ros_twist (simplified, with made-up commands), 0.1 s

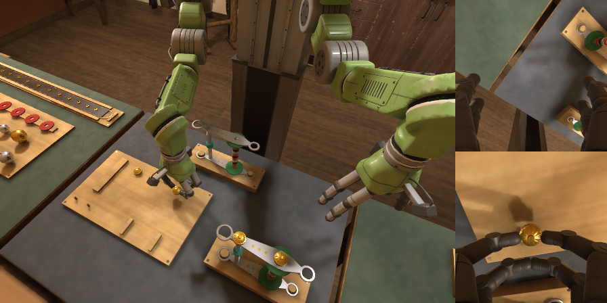R 474 -33 897, 1 0 -100, -17 -99 0, 21, tips 18 -18 131, 18 19 131, -18 6 130, -18 -7 130. L 422 395 1081, 0 0 -100, 59 -81 0, 126, tips 18 74 147, 18 -74 147, -18 -74 147, -18 74 147. Base. Camera 768 258 1540, -57 -28 -77, -45 89 1

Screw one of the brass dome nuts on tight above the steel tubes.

right_twist: {linear: {x: -0.077, y: -0.006, z: 0.189}, angular: {x: 0.05, y: 0.01, z: 0.71}}
right_gripper: {position: 0.006}
right_thumb: {thumb_x: 0.000, thumb_y: 0.000, thumb_z: 0.000}
right_index: {index_x: 0.000, index_y: 0.000, index_z: 0.000}
right_middle: {middle_x: 0.000, middle_y: 0.000, middle_z: 0.000}
right_ring: {ring_x: 0.000, ring_y: 0.000, ring_z: 0.000}
left_twist: {linear: {x: 0.000, y: 0.000, z: 0.000}, angular: {x: 0.00, y: 0.00, z: 0.00}}
left_gripper: {position: 0.126}
left_thumb: {thumb_x: 0.000, thumb_y: 0.000, thumb_z: 0.000}
left_index: {index_x: 0.000, index_y: 0.000, index_z: 0.000}
left_middle: {middle_x: 0.000, middle_y: 0.000, middle_z: 0.000}
left_ring: {ring_x: 0.000, ring_y: 0.000, ring_z: 0.000}
cmd_vel: {linear: {x: 0.000, y: 0.000}, angular: {z: 0.00}}
